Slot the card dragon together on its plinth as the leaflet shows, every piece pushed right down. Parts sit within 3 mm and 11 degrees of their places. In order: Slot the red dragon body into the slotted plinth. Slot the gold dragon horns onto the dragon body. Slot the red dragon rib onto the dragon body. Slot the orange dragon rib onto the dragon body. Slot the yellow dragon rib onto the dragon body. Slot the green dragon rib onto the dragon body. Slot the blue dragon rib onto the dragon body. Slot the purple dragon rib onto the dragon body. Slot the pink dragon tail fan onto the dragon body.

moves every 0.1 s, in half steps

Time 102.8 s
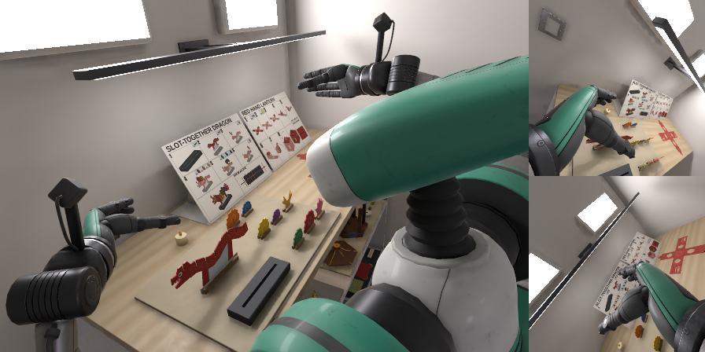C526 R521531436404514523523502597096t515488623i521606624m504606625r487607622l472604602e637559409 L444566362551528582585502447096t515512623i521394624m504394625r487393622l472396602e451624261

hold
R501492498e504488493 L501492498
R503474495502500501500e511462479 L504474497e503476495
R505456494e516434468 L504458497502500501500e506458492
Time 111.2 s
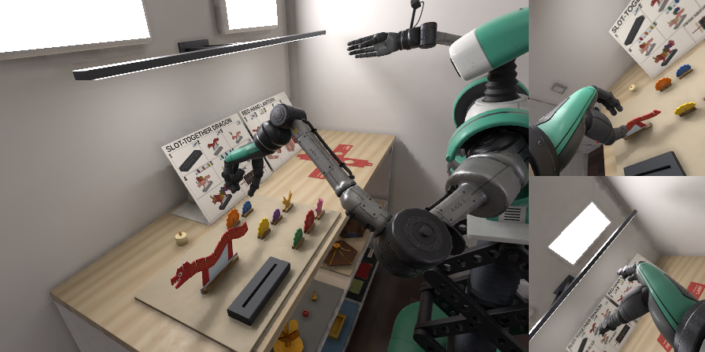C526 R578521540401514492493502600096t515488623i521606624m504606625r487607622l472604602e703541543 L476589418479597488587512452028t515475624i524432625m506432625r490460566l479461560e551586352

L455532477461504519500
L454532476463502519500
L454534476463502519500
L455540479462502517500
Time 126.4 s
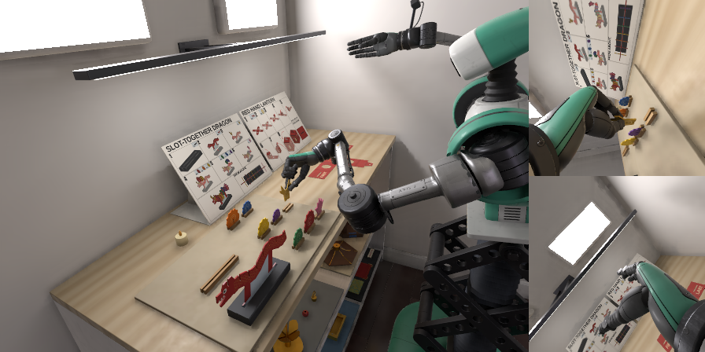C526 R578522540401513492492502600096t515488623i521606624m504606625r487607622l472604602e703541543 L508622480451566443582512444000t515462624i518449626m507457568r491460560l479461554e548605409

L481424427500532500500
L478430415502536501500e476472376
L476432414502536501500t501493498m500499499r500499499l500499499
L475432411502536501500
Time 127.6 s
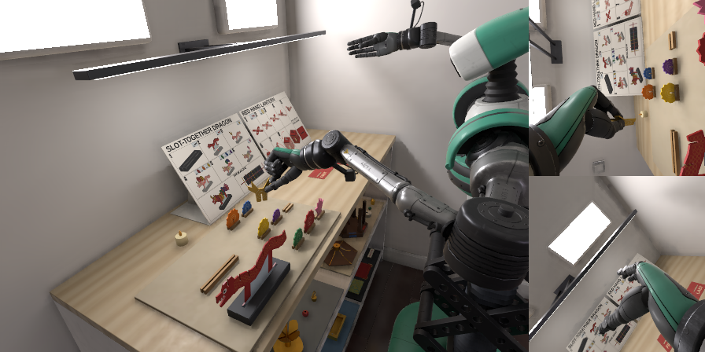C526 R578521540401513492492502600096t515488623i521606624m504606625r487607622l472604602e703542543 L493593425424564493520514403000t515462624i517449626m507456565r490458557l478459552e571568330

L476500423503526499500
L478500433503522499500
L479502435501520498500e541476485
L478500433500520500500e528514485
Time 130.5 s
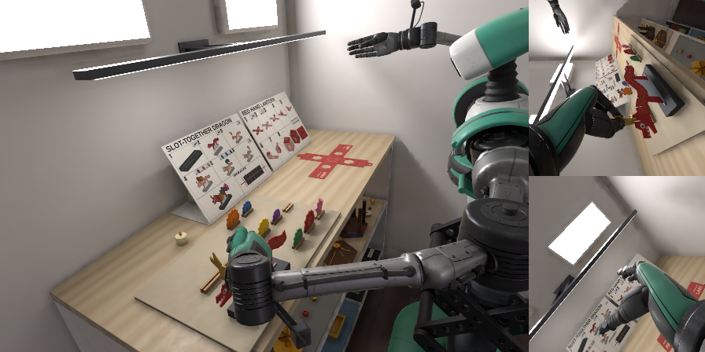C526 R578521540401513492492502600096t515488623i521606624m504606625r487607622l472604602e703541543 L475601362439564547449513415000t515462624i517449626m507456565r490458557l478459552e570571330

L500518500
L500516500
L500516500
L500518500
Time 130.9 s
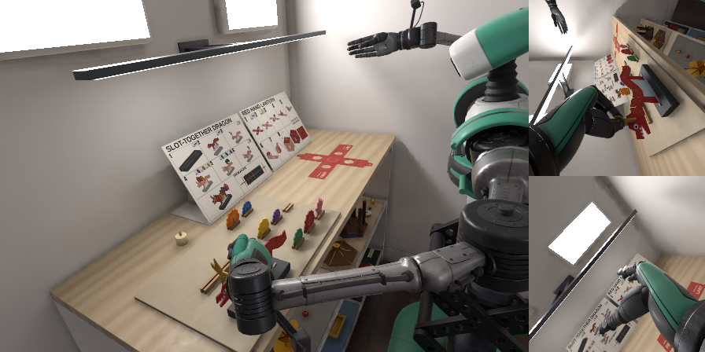C526 R578521540401513492492502600096t515488623i521606624m504606625r487607622l472604602e703541543 L474605362439563547449513415000t515462624i517449626m507456565r490458557l478459552e570572331

L500520500
L502518501
L500514500
L500510500
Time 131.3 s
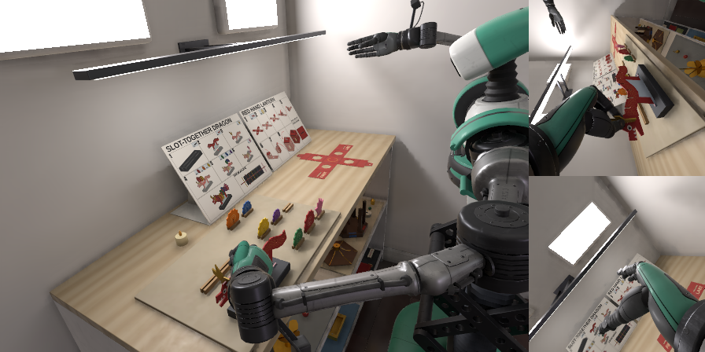C526 R578521540401514492492502600096t515488623i521606624m504606625r487607622l472604602e703541543 L474608362439563547449513415000t515462624i517449626m507456565r490458557l478459552e570572331

L500506500
hold
hold
hold
Lt501496499i501503499
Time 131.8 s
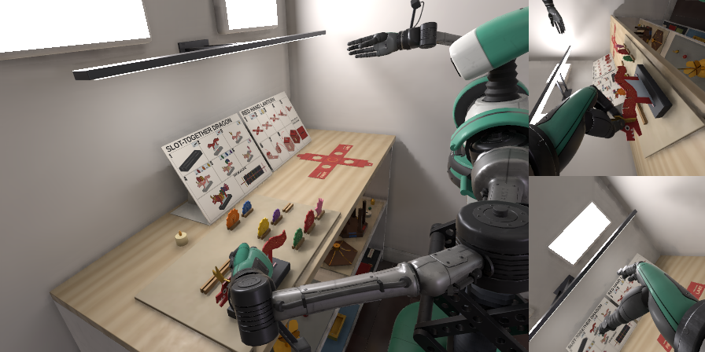C526 R578521540401513492492502600096t515488623i521606624m504606625r487607622l472604602e703541543 L474609362439564547449513415000t515462624i517449626m507456565r490458557l478459552e569572331

L500498500t499500500i500499500
L500496500t500501500
Lt500502500i499499500
Lt501502500i500499500
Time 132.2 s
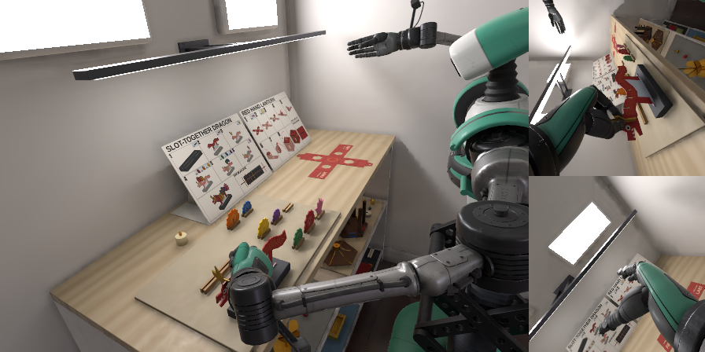C526 R578521540401513492492502600096t515488623i521606624m504606625r487607622l472604602e703541543 L474609362439564547449513415000t515464625i516447626m507456565r490458557l478459552e569572331

L504498502t501503500i500498500
L509490500t500508500i499489500m500501503r500501502l500501502
L514480498t499509500i498488500m500501505r500501504l500501504
L524464497t500505500m500500504l500501503
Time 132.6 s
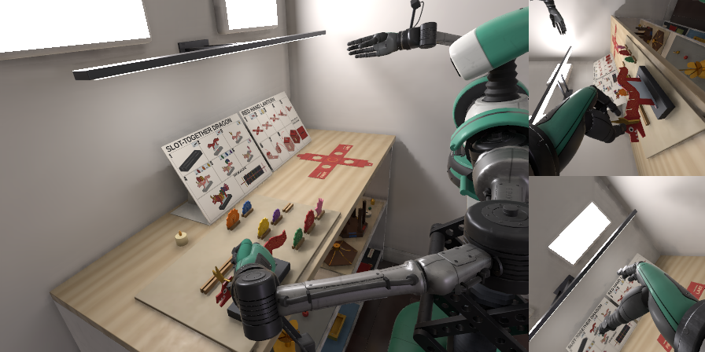C526 R578521540401514492492502600096t515488623i521606624m504606625r487607622l472604602e703541543 L476606362439564547449513415010t515472625i515437626m507457569r490459560l478460555e571571330

L536454500500498500500t500501500m500499504
L545456525500490500500i500499500m500499503r500500502l500500502
L550466557500480500500
L542484584500472500500m499500502r500500502e579484468
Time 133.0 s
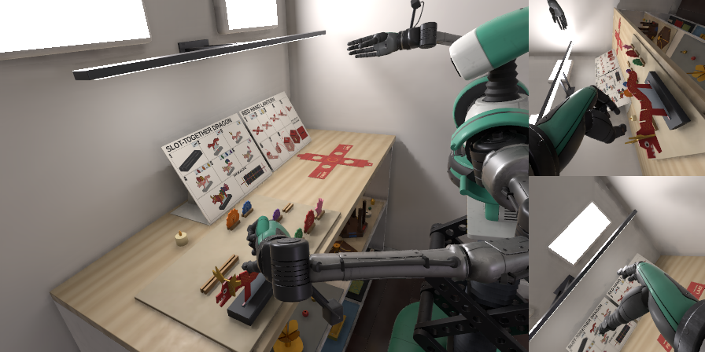C526 R578521540401513492493502600096t515488623i521606624m504606625r487607622l472604602e703541543 L485599368434564540457513410011t515472625i515435626m507456572r490459563l478460557e583567323

L530496596500466500500r500500502l501500502e563492478
L517502603500462500500m500500502r500500502
L511506602501460498500m500500501r500500502
L507504600502462501500l500500501
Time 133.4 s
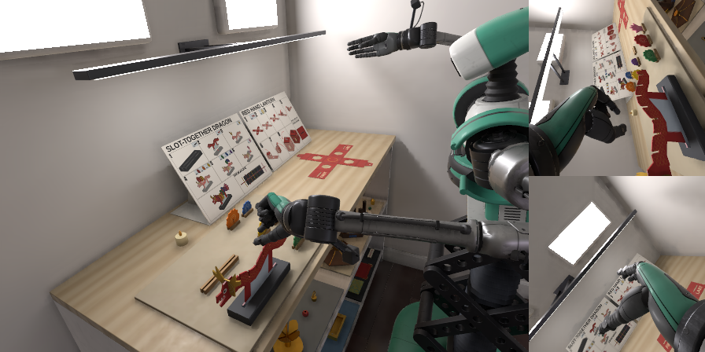C526 R578522540401514492493502600096t515488623i521606624m504606625r487607622l472604602e703541543 L488599388427565522482513402011t515472625i515435626m506456574r490459565l479460559e592564321

L506504595502462501500r500501501
L505502574502472501500
L503500551502482501500
L502500532500488500500
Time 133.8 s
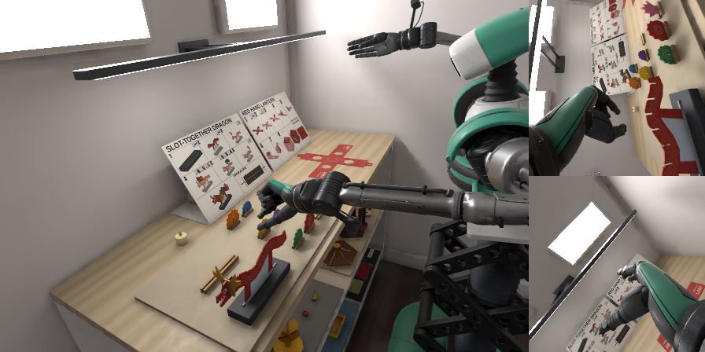C526 R578522540401513492493502600096t515488623i521606624m504606625r487607622l472604602e703541543 L489600399424564510499513401011t515472625i515435626m506456574r490460566l478460559e590556323

L503500526500488500500e486466515
L501500521500488500500
L503500526502490501500e486450522
L506504532500494500500e481480515
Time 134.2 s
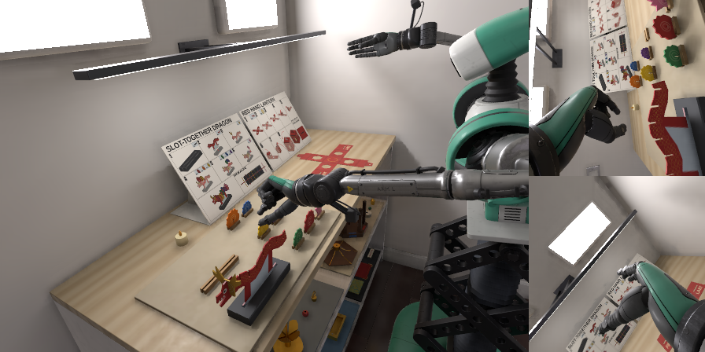C526 R578521540401513492493502600096t515488623i521606624m504606625r487607622l472604602e703541543 L489600405424565503507513401011t515472625i515435626m506456574r490460566l478460559e587547326

L509504536500490500500e482532495
L508500542502482501500e472580488
L510498552502476501500
L515500564502472501500
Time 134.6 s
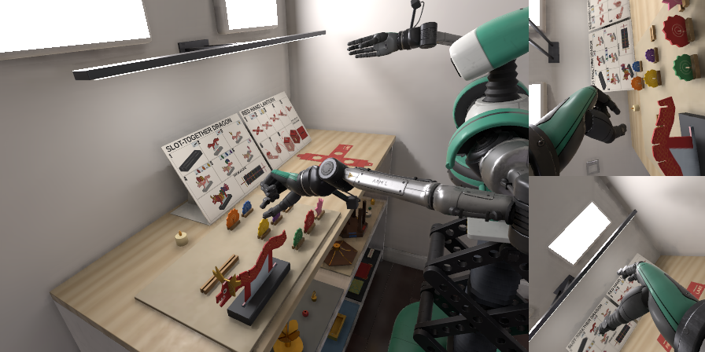C526 R578521540401514492492502600096t515488623i521606624m504606625r487607622l472604602e703541543 L491601414424565495518513403011t515472625i515435626m506456574r490460566l478460559e581558325

L526502576499468502500
L540500585499462502500
L553500585500460500500
L562502581500460500500
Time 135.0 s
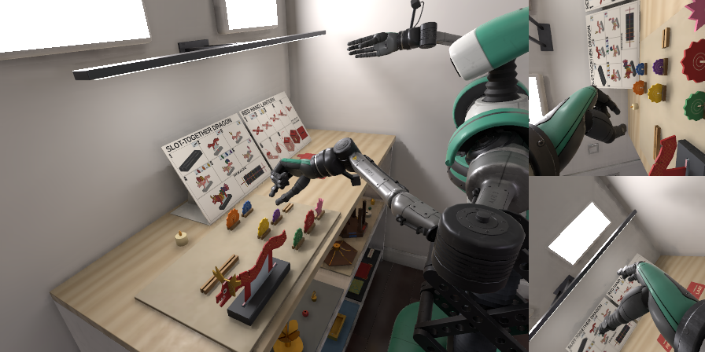C526 R578521540401514492493502600096t515488623i521606624m504606625r487607622l472604602e703541543 L500601430428565476542513410011t515472625i515435626m506456574r490460566l478460559e565575334

L569504576500460500500
L573508573498460499500
L574510571498458499500e432574656
L569516567498460499500
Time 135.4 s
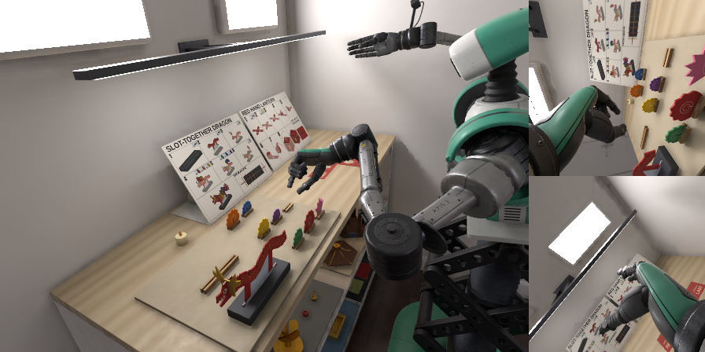C526 R578521540401514492493502600096t515488623i521606624m504606625r487607622l472604602e703541543 L514603443437566458565514425011t515472625i515435626m506456574r490460566l478460559e549594361

L552518549498470499500
L533522532496484498500e480500566
L520522519498490499500e470430528
L512522511498488499500e466390519
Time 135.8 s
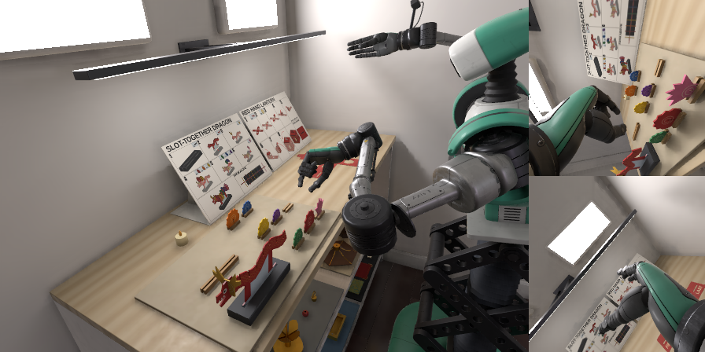C526 R578521540401514492493502600096t515488623i521606624m504606625r487607622l472604602e703542543 L520607449443565450573513433011t515472625i515435626m506456574r490460566l478460559e543593377

L509520505500486500500e474392520
L512524508499488497500e485416530
L512528511501488498500e490430538
L507544508501482498500e493442548
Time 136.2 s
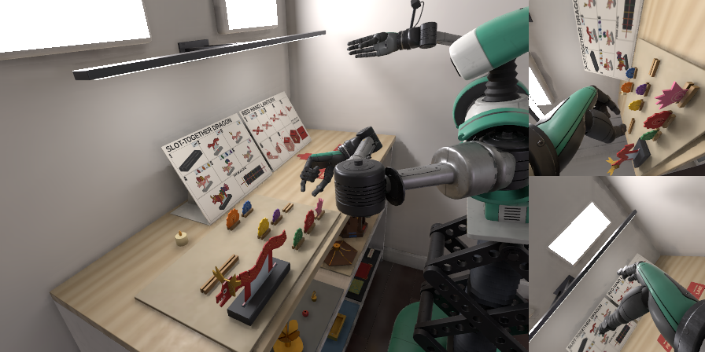C526 R578521540401513492493502600096t515488623i521606624m504606625r487607622l472604602e703541543 L523612451448565445580513441011t515472625i515435626m506456574r490460566l478460559e539574382

L505558503500480500500e496458552
L502554501e499476538
L502538501e501496516
L503524499501500498500e500504504
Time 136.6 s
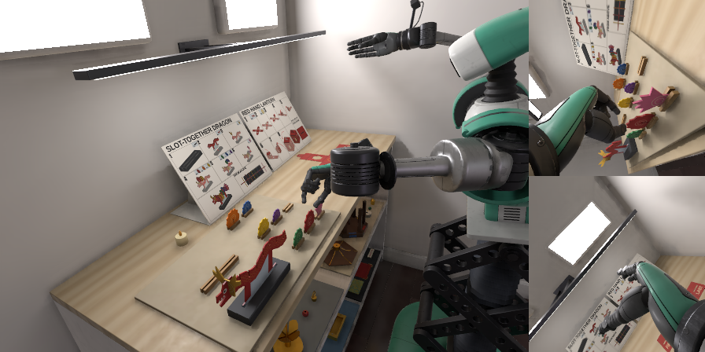C526 R578521540401513492493502600096t515488623i521606624m504606625r487607622l472604602e703541543 L523622451453565440584513447011t515472625i515435626m506456574r490460566l478460559e538569390

L503512499
L500506500
hold
hold
hold
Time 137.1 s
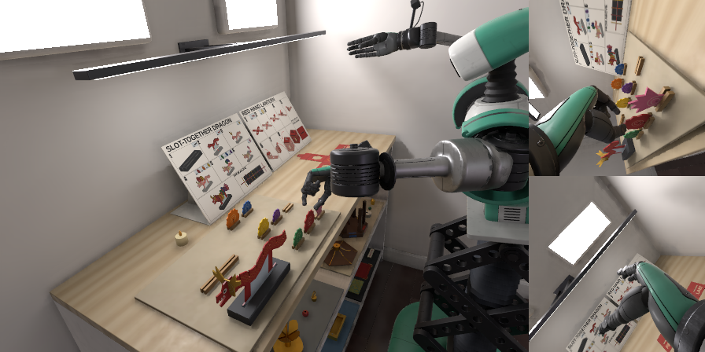C526 R578521540401514492493502600096t515488623i521606624m504606625r487607622l472604602e703542543 L523623451453565441584512447011t515472625i515435626m506456574r490460566l478460559e538570390

L503514499500498500500t500498500i500503500
L503528499t500494500i501507500
L503534499
L500530500t500494500i501507500
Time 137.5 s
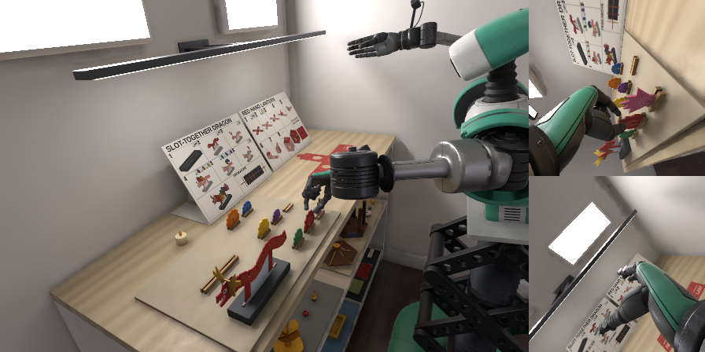C526 R578522540401514492493502600096t515488623i521606624m504606625r487607622l472604602e703542543 L523628451454565440585512448004t515467625i516440626m506456574r490460566l478460559e538572391

L501522498t500495500i501507500
L501514498501500498500t500495500i501507500
L500506500t500495500i501506499
Lt500494500i500504499
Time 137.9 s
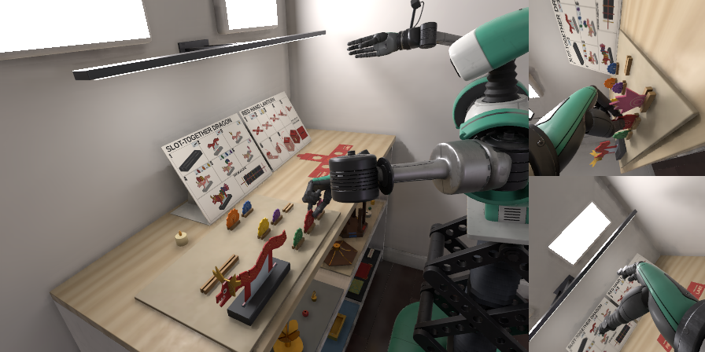C526 R578521540401514492492502600096t515488623i521606624m504606625r487607622l472604602e703542543 L524631450454566440585512448000t515462625i517447626m506456574r490460566l478460559e538574391

Lt500496498i500505498
L500498500t501491496i501508497m500500498r500499498l501500498
L500492500m500500497r500500497
L501482498i501505498m500500497r500500497l501500497
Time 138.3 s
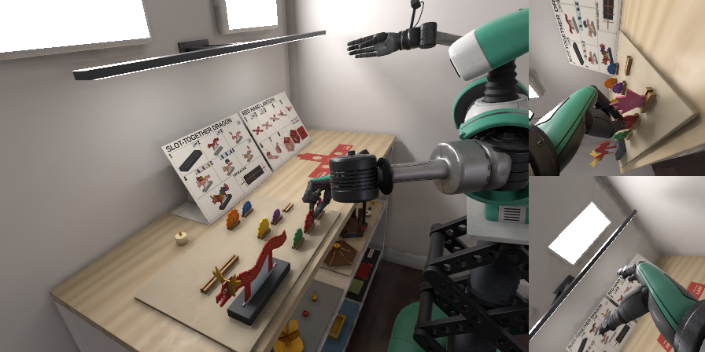C526 R578522540401514492492502600096t515488623i521606624m504606625r487607622l472604602e703542543 L523631451454566440585512448000t515464625i517451625m506456572r490460564l479460558e538574391

L501468498t501490497m500500497r500500497
L499454497500502500500m500500497r500500497l500500498
L496434494500510500500e503460472
L494418490499520502500m500500497r500500497l500500498
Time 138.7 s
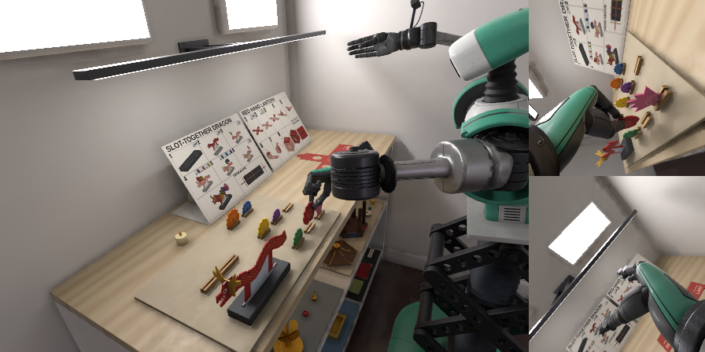C526 R578522540401513492492502600096t515488623i521606624m504606625r487607622l472604602e703541543 L523622450453566442583512446000t515464625i517451625m506456568r490460561l479460555e538569388

L487410487499530502500
L480412481500536500500m500500497r500499498l500499498
L468414475500538500500
L459422466500538500500
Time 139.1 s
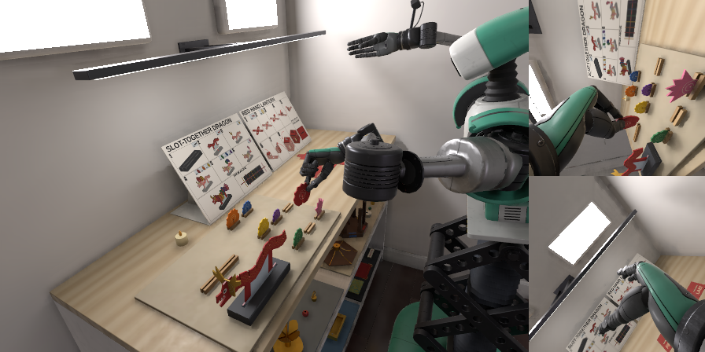C526 R578522540401513492492502600096t515488623i521606624m504606625r487607622l472604602e703541543 L519604447440565454568512428000t515464625i517451625m506456565r491459558l479459553e542561371

L448442451500538500500r499499499l500499499
L440464438500540500500
L436484427502540501500
L437496421502540501500
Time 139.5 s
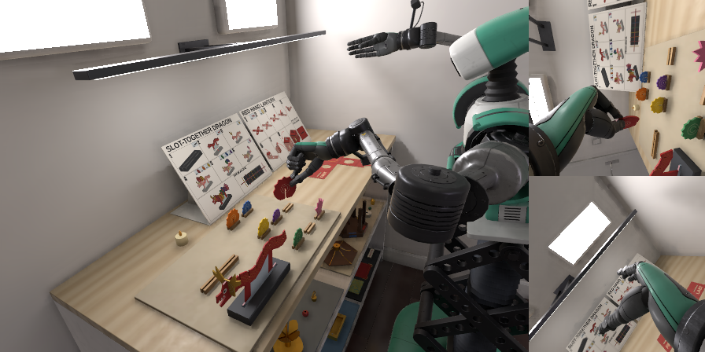C526 R578522540401513492492502600096t515488623i521606624m504606625r487607622l472604602e703541543 L507596437430565472546513412000t515464625i517451625m506456565r490458558l478458552e555565344

L441502416500540500500
L445504414500540500500
L454504409500540500500e601542437
L460504406500540500500e590540451
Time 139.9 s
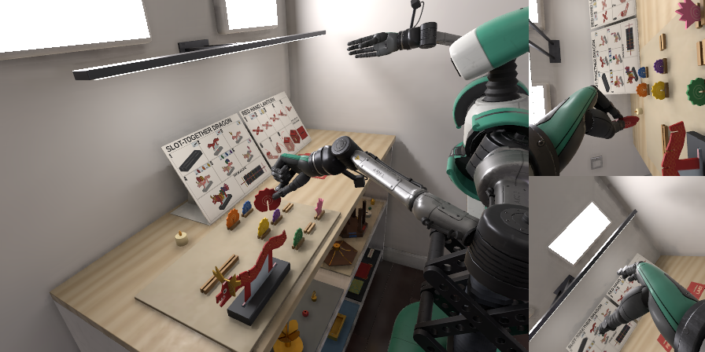C526 R578521540401513492492502600096t515488623i521606624m504606625r487607622l472604602e703541543 L497596421424565492521513403000t515464625i517451625m506456565r490458558l478458552e576574327

L467502407501540498500t502489497i500503499r500499500
L469502406501540498500
L472502405500540500500
L475500404500540500500e523524494
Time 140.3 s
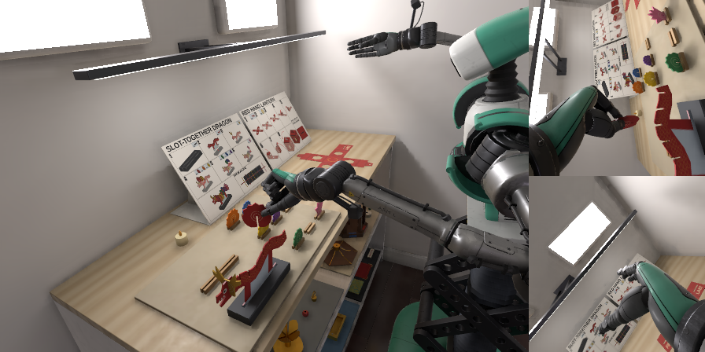C526 R578521540401513492492502600096t515488623i521606624m504606625r487607622l472604602e703541543 L491596403425565513495514401000t515463625i517450625m506456565r490458558l478458552e588579322

L477500403500542500500e504524502
L477500403500542500500e485518508
L472500405500542500500
L470504409501542498500
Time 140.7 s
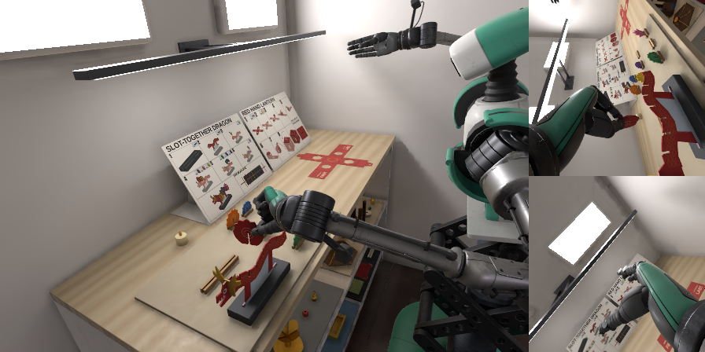C526 R578521540401513492492502600096t515488623i521606624m504606625r487607622l472604602e703541543 L487595386429563531471514405000t515463625i517449625m506456565r490458558l478458552e587582323

L468506421499538497500
L470510435498530499500
L479516458497518501500
L488520476
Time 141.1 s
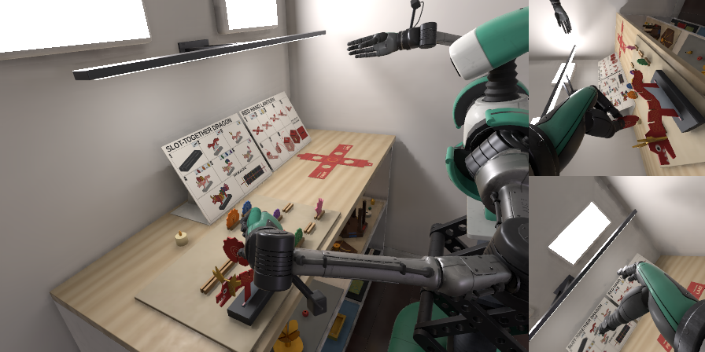C526 R578522540401514492492502600096t515488623i521606624m504606625r487607622l472604602e703541543 L480597370438562548450515415000t515463625i517449625m506456565r490458558l478458552e577577326

L496518491496502498500
L499512497
hold
hold
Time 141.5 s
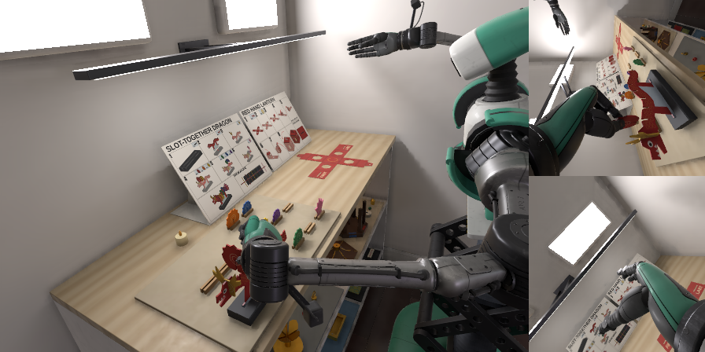C526 R578521540401513492492502600096t515488623i521606624m504606625r487607622l472604602e703541543 L480600369439563547449514415000t515462625i517449625m506456565r490458558l478458552e576576327

hold
L504504502498496499500
L505508503498490499500
L505514503
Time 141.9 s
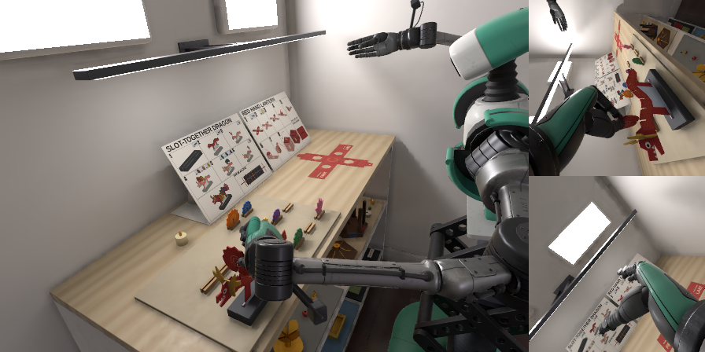C526 R578522540401514492492502600096t515488623i521606624m504606625r487607622l472604602e703541543 L480601369438564545452514413000t515462625i517449625m506456565r490458558l478458552e577577326

L504518502
L500520500
L500520500
L500520500
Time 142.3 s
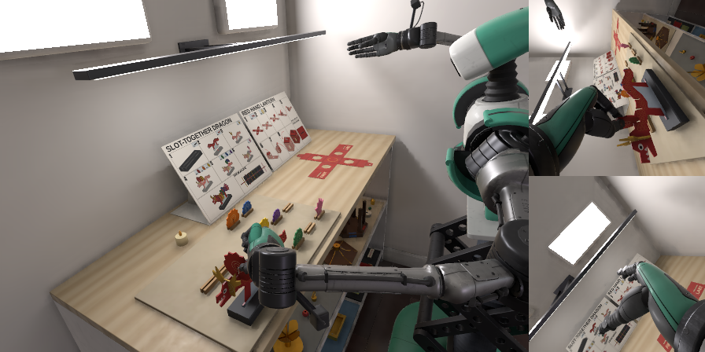C526 R578522540401514492493502600096t515488623i521606624m504606625r487607622l472604602e703541543 L480605370437564544453514413000t515462625i517449625m506456565r490458558l478458552e578578326

L500520500
L500520500
L500520500
L502520501
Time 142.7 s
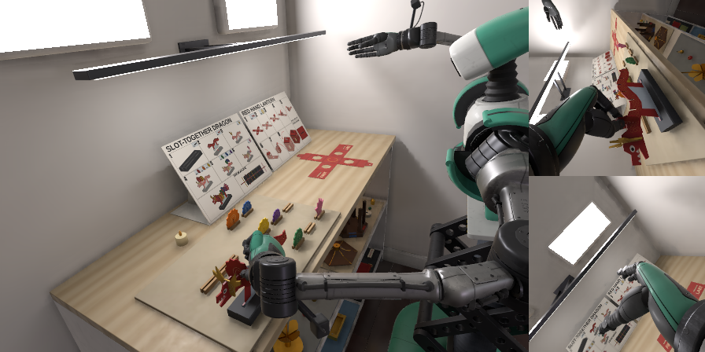C526 R578521540401514492492502600096t515488623i521606624m504606625r487607622l472604602e703541543 L480610369437564544453514413000t515462625i517449625m506456565r490458558l478458552e578578326

L500518500
L500518500
L500518500
L500516500
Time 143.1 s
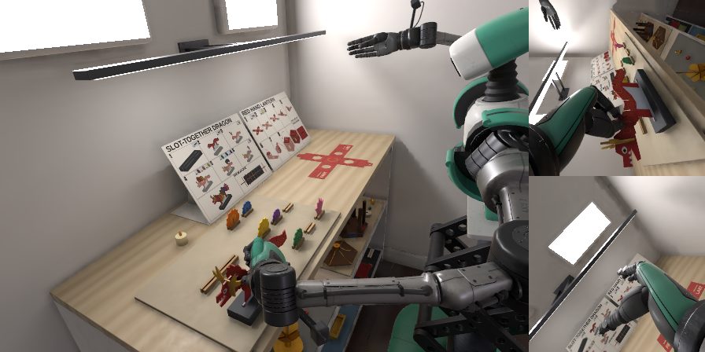C526 R578521540401514492492502600096t515488623i521606624m504606625r487607622l472604602e703541543 L480613370437564544453514413000t515462625i517449625m506456565r490458558l478458552e578578326

L500512500
L500508500
hold
hold
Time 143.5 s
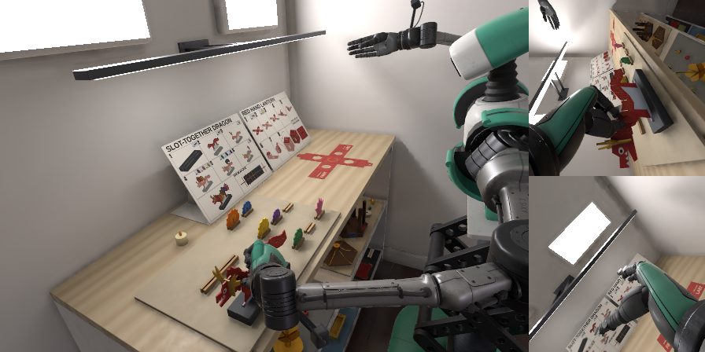C526 R578521540401513492492502600096t515488623i521606624m504606625r487607622l472604602e703541543 L480615370437564544453514413000t515462625i517449625m506456565r490458558l478458552e578578326

L500500500t501493498
L500498500t500498500i500501500
Lt500501500i500499500
Lt500501500
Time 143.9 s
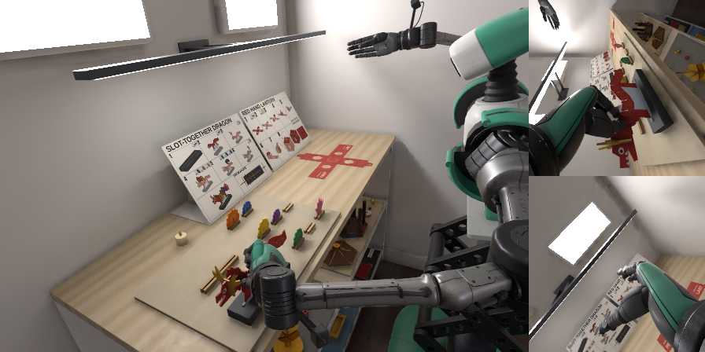C526 R578522540401514492492502600096t515488623i521606624m504606625r487607622l472604602e703541543 L480615370437564544453514413000t515464625i517449625m506456565r490458558l478458552e578578326

L502498501t500501500i499498501
L504496502t500501499i499496501
L506490501t501504499i499490500m500500502r500501501l500501501
L513480500t501510499i499486499m500501505r500500503l501502503
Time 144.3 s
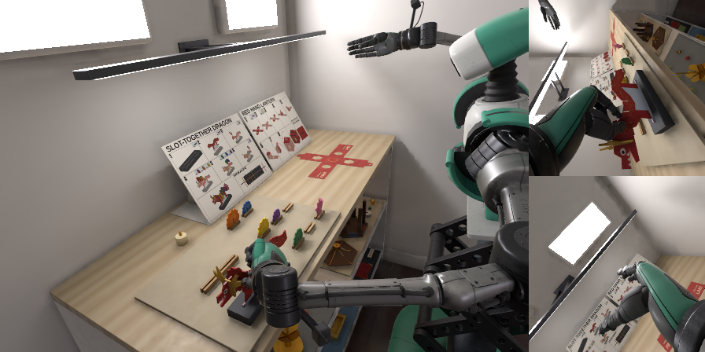C526 R578521540401514492492502600096t515488623i521606624m504606625r487607622l472604602e703541543 L481613370437564544453514413002t515467624i516444626m506456566r490458558l478459553e579578325

L523464498t501508500i499488500m500500503r500500504l500501503
L528452503498498499500t500503500i499493500m500500502r500500504e528518489
L517456533498488499500m500500502r500500503l500500502
L503470569500478500500m500500502
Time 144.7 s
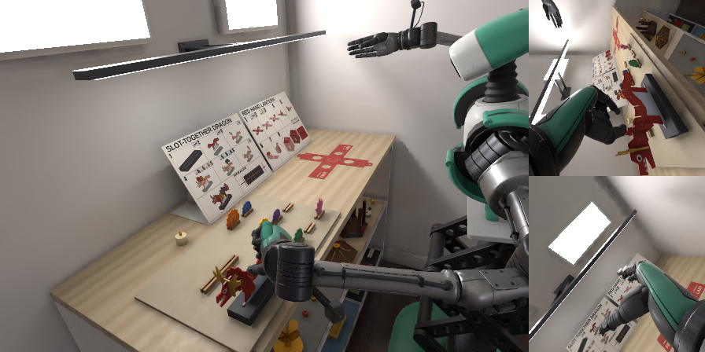C526 R578521540401513492492502600096t515488623i521606624m504606625r487607622l472604602e703542543 L485605374435565540458513410012t515472624i515435625m506456570r490458563l478460556e584581324

L491486592500468500500m500500502r500500502l500500502
L482498596500462500500m500500502
L480504597500458500500m500500502l500500502
L479504595500458500500m500500502r500501501
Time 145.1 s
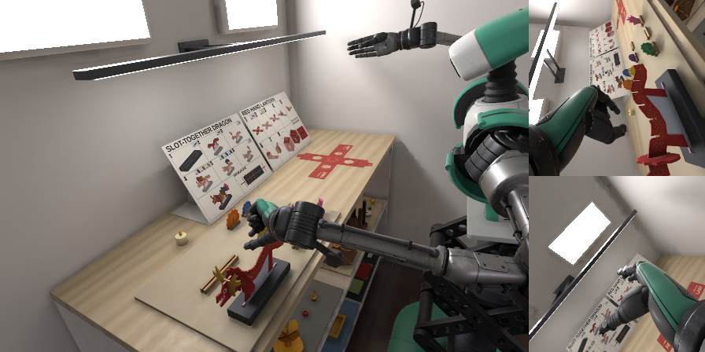C526 R578521540401513492493502600096t515488623i521606624m504606625r487607622l472604602e703541543 L481605392428565521483513402012t515472624i515434625m506457572r490458564l478460558e585580323

L481504591499460502500m500500502l501500501
L481504587499462502500m500500502r500501501l501501501
L482504585501464503500r500501501
L482502583502466501500
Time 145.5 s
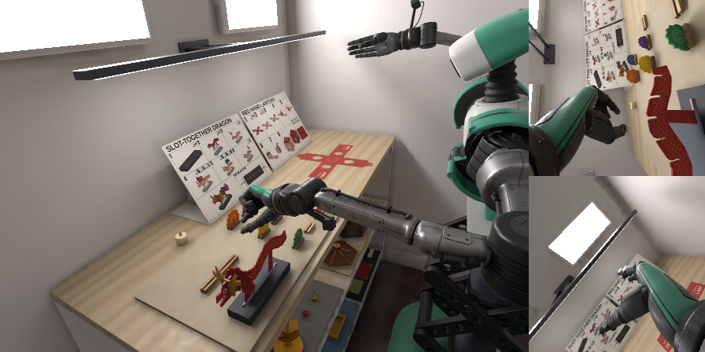C526 R578521540401514492493502600096t515488623i521606624m504606625r487607622l472604602e703541543 L478606406425566504505512401012t515472624i515434625m506457574r490460566l479461559e577574326

L482502583502466501500
L480502588499462502500
L477504594499458502500e409472573
L474502599501456503500
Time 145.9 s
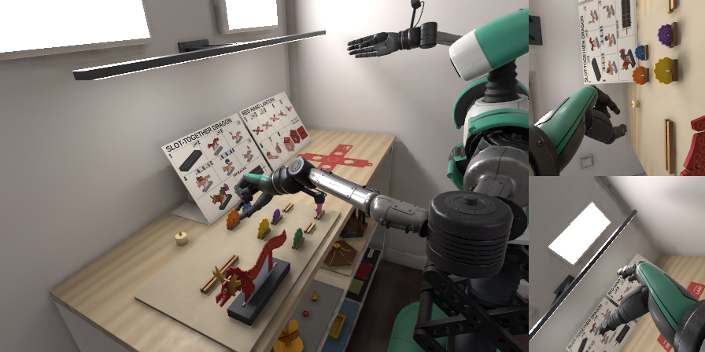C526 R578521540401514492493502600096t515488623i521606624m504606625r487607622l472604602e703541542 L473607425427566483533512406012t515472624i515434625m506457574r490460566l479461560e562570337

L474500599501456503500
L476504600499458502500
L474504599499458502500
L474506599499456502500
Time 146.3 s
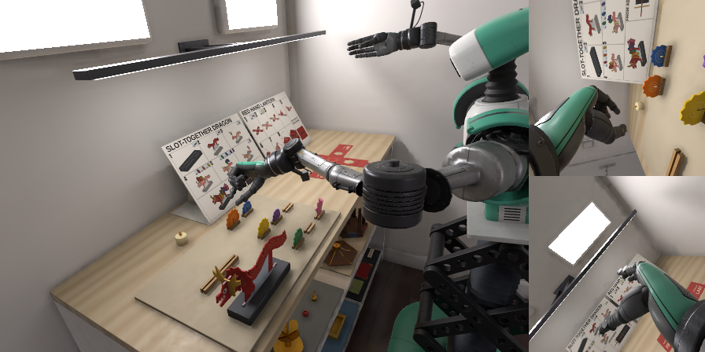C526 R578521540401514492493502600096t515488623i521606624m504606625r487607622l472604602e703541543 L468607443435566463558512420012t515472624i515434625m506457574r490460566l479461560e545566360

L477510598499456502500
L480524593498458499500
L481540582498460499500
L486556558497464501500e498526627
